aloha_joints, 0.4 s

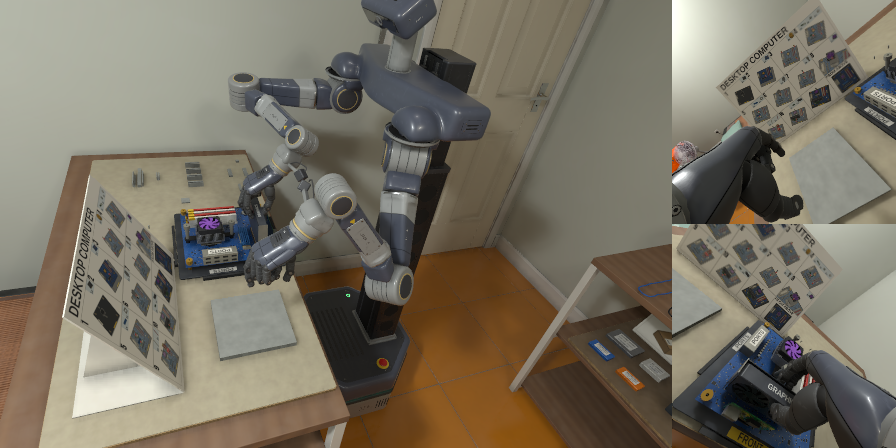R joints 7 86 -98 112 48 -96 104, 391 25 122, -1 -4 -100, 100 0 -1, 19, tips 16 30 124, 24 64 126, 7 64 125, -10 43 56, -22 42 51. L joints 63 40 -37 116 40 -106 0, 435 349 180, 0 0 -100, -100 0 0, 40, tips 15 -9 124, 15 -84 126, 6 -44 74, -10 -40 66, -21 -39 60. Torso joints 537. Base. Camera 601 965 797, -35 -73 -58, -93 34 14
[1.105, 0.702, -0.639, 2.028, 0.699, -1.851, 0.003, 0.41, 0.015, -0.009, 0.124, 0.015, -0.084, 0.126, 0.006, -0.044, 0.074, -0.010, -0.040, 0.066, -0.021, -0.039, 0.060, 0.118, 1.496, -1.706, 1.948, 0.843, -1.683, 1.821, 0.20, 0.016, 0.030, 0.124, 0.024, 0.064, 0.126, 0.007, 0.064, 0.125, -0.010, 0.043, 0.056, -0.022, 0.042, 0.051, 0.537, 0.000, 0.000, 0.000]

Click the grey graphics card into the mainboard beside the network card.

[1.106, 0.701, -0.639, 2.027, 0.699, -1.850, 0.002, 0.41, 0.014, -0.009, 0.125, 0.015, -0.085, 0.125, 0.006, -0.044, 0.074, -0.010, -0.040, 0.066, -0.021, -0.039, 0.059, 0.136, 1.485, -1.706, 1.962, 0.827, -1.665, 1.831, 0.04, 0.020, 0.056, 0.114, 0.022, 0.049, 0.121, 0.006, 0.054, 0.120, -0.010, 0.043, 0.056, -0.021, 0.041, 0.051, 0.537, 0.000, 0.000, 0.000]
